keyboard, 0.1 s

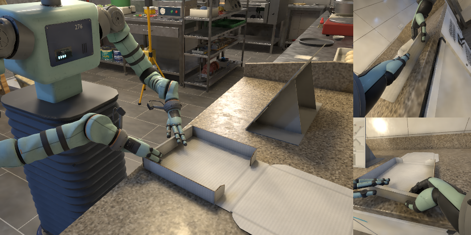R -76 491 720, 42 69 59, 76 9 -64, 15, tips 12 33 103, 18 59 105, 3 61 103. L -9 524 842, 6 96 -26, -27 26 92, 26, tips 47 -87 62, 22 -122 79, 3 -129 86. Base. Camera 516, -1 45 89, 100 1 0

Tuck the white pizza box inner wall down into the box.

R> r5 s1 z36 thumb 0 -8 -1 index 0 2 -1 middle 0 2 0 L> d1 r8 x11 index 1 1 1
